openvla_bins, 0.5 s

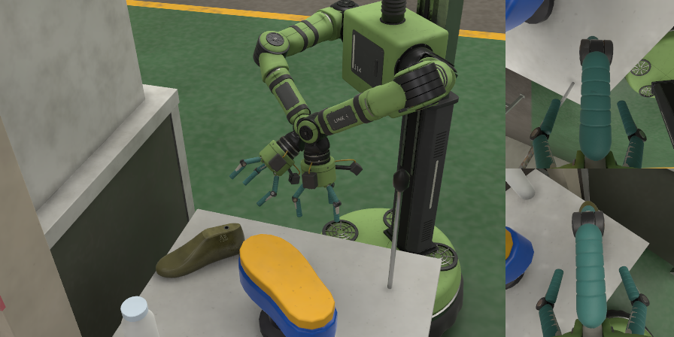R -23 54 1584, -72 68 12, -61 -71 35, 102. L 176 114 1523, 13 92 38, -51 -27 82, 102. Camera 1839, -6 -80 -60

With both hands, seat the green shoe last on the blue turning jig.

130 155 149 128 128 128 255 130 155 149 128 128 128 255
